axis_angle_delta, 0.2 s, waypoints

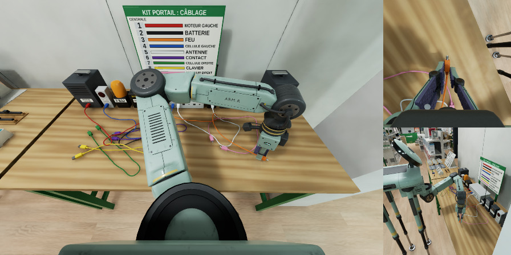R 472 -268 52, -7 -12 -99, -86 51 0, 11. Base. Head 0 50. Camera 233 0 504, 64 0 -77, 0 -100 0

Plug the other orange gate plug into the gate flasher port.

position: 1.0 2.7 3.5; rotation: 0.00 0.00 1.00 6.5; gripper: 0.0
